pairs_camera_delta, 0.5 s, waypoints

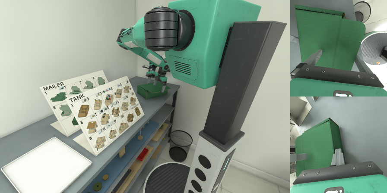R 29 -130 1316, -27 95 -11, -50 -4 87, 0. L 118 -81 1165, -14 79 59, 51 57 -64, 110. Base. Camera 547, 3 -89 -45

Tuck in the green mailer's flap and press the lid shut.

R: position x=+1 y=+3 z=-3 rotation rx=-0.5 ry=-0.2 rz=-0.5 | L: position x=-23 y=-27 z=+27 rotation rx=+9.2 ry=-2.6 rz=+5.3 grip=-7 | base forward=+0 left=+0 turn_left=+0.0
